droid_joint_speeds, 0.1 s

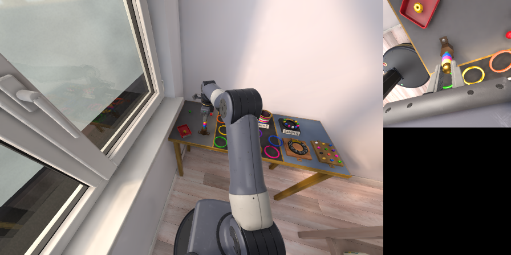R joints -21 55 52 0 73 116, 612 211 147, -1 -1 -100, 100 -8 -1, 18. Torso joints 490. Camera 18 171 733, 64 14 -75, 22 -98 0

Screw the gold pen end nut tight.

[0.00, 0.00, 0.00, 0.00, 0.00, 0.00, 0.60, 0.000]
